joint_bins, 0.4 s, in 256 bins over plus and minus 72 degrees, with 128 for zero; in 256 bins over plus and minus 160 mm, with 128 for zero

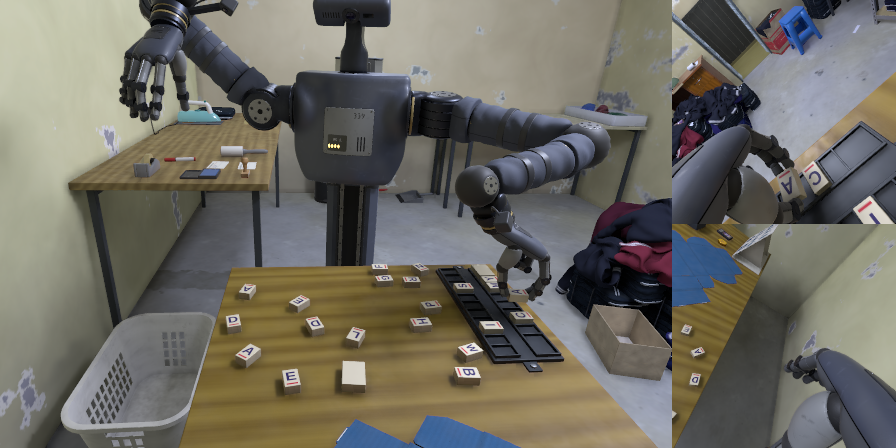R joints -7 132 30 113 111 -60 43, 478 -274 367, 0 0 -100, 100 0 0, 96, tips 15 -12 123, 21 106 124, 4 106 125, -13 107 122, -28 104 102. L joints 83 60 -94 114 63 -114 147, 450 368 61, 0 0 -100, 10 -100 0, 31, tips 15 -23 124, 24 -69 125, 6 -69 126, -10 -43 57, -22 -41 53. Torso joints 648. Base. Camera 1180 111 465, -92 -12 -38, -14 99 3

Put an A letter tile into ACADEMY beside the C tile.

128 128 128 128 128 128 128 255 128 128 128 128 128 128 128 128 128 128 128 128 128 128 128 126 126 127 123 132 128 138 44 128 128 128 128 128 128 128 128 128 128 128 128 128 128 128 128 128 128 128
